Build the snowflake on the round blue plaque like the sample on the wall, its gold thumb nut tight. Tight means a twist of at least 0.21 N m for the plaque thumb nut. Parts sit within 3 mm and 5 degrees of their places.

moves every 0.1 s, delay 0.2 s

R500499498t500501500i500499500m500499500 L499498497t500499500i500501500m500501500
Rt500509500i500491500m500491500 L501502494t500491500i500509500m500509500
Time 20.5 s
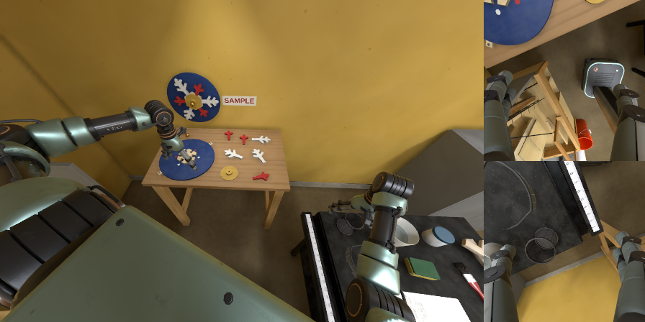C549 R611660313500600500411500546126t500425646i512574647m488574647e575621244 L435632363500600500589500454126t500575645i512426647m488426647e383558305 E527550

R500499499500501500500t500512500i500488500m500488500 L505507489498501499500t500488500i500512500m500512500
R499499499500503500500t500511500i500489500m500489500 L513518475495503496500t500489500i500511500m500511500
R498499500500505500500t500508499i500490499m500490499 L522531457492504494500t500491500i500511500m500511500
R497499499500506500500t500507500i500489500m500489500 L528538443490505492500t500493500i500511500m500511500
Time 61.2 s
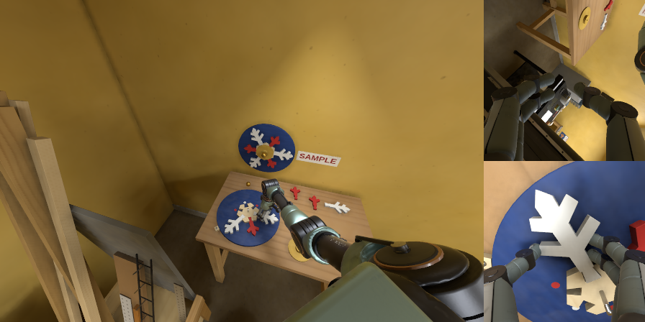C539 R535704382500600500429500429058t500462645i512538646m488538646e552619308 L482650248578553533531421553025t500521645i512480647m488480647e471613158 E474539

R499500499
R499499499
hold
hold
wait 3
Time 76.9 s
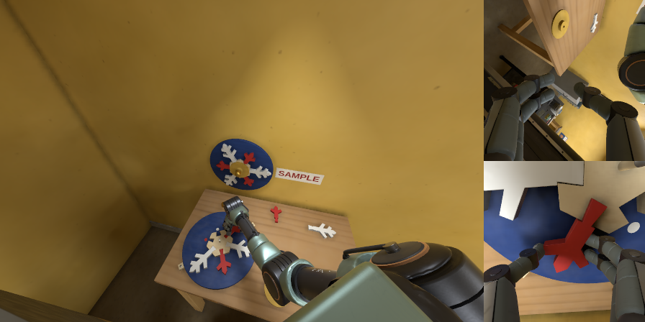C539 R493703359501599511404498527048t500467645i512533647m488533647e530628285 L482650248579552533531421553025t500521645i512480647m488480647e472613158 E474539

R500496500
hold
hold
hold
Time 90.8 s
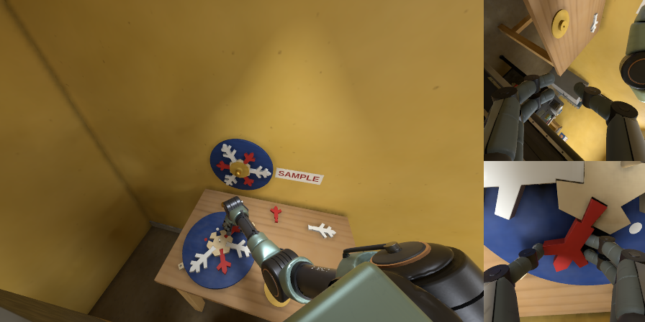C538 R493704361501599510403498526050t500466646i512533646m488533647e530627287 L482650249579552533531421553025t500521645i512480647m488480647e472613159 E474539

R502489500t500499500i500501500m500501500
R508483499500502500500t500491500i500508500m500508500
R517481498500505500500t500489500i500511500m500510500
R534486498500509500500
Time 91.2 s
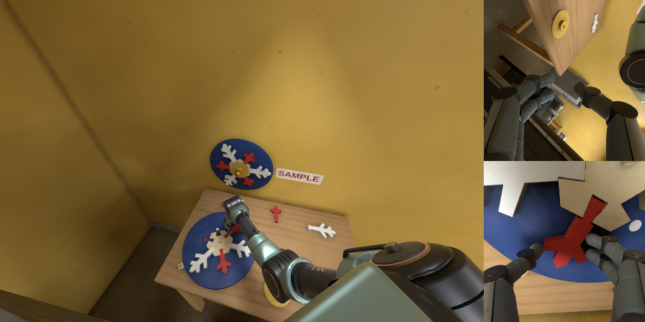C539 R493702361501599510403498526056t500463646i512536646m488537647e530627286 L482650248579553533531421553025t500521645i512480647m488480647e472613158 E474539

R551493499500513500500
R562498499500516500500
R566499499500517500500t500499500
R567499498499517500500m500501500
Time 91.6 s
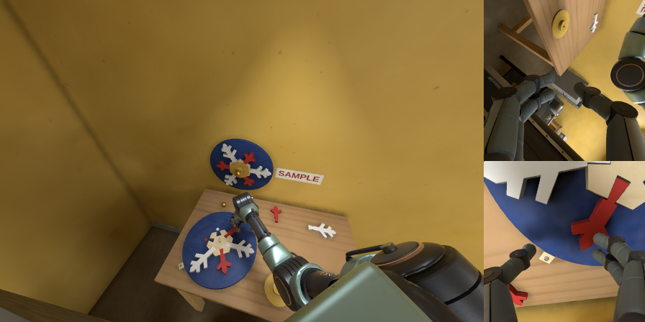C539 R507697360502599510407498538075t500453646i512546647m488546647e540631283 L482650248579552533531421553025t500521645i512480647m488480647e472613158 E474539

R568499498499517500500
R566499499499517501500
R566499499499517501500
R567499499498517501500
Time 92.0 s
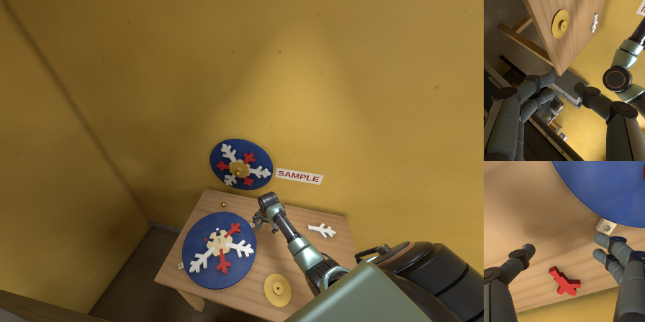C539 R535697360505600509420499560077t500452646i512546646m488547647e563632282 L482650248579552533531421553025t500521645i512480647m488480647e471613158 E474539

R567499498498518502500
R568499498498518502500
R567499498498517502500
R566499499498517502500
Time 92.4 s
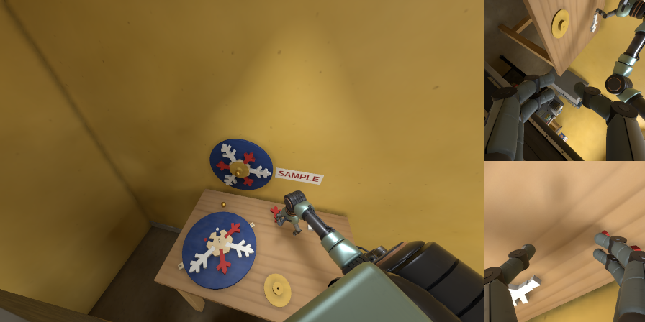C539 R560697360504600505435499576077t500452646i512546646m488547647e587624283 L482650248579553533531421553025t500521645i512480647m488480647e471613158 E474539

R565499499498517502500
R561499498499516502500
R550499498499513501500
R533500498499509501500
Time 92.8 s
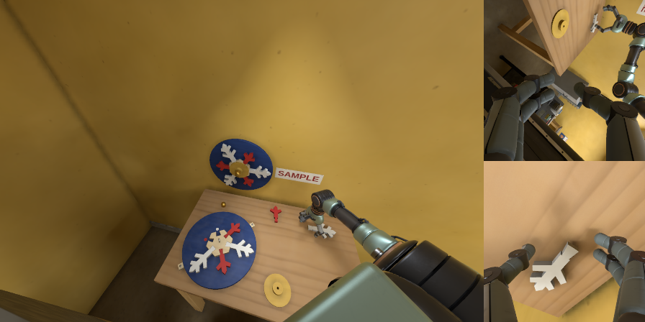C539 R592697359502600501460500592077t500452646i512546646m488547647e604611285 L481650248578553533531421553025t500521645i512480647m488480647e471613158 E474539

R517501499500505500500
R506500499
hold
R499499499500500500500
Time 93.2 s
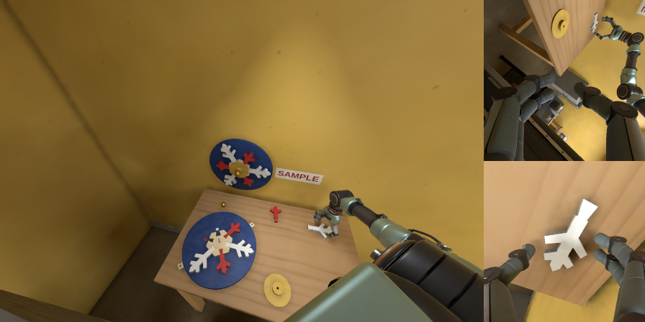C539 R608697359500600500474500596077t500452646i512546646m488547647e609605287 L481650248578553533531421553025t500521645i512480647m488480647e470613158 E474539

hold
R499500499
R500504499
R500510500
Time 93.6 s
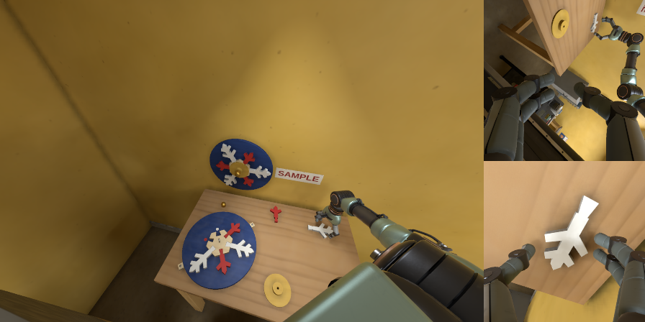C539 R608697359500600500474500597077t500452646i512546646m488547647e609605287 L481650248578553533531421553025t500521645i512480647m488480647e471613158 E474539

R500516500
R499519500t500503500i500497500m500497500
R499518499t500504500
R498512499t500503500i500497500
